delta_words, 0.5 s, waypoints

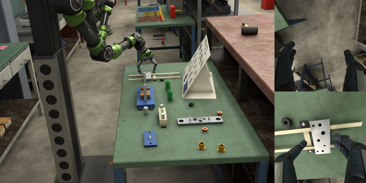R 17 770 2009, 0 100 0, -100 0 3, 72, tips 0 -45 145, 12 43 147, -12 44 147. L -309 567 2382, -6 99 15, -90 -12 41, 126, tips 0 75 145, 12 -74 147, -12 -74 147. Base. Camera 822, -3 41 91, 100 6 0

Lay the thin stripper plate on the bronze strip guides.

R left 4 down 27 away 6 tipaway 0 open 1t500500500i500499500m500500500 L right 0 B500500500
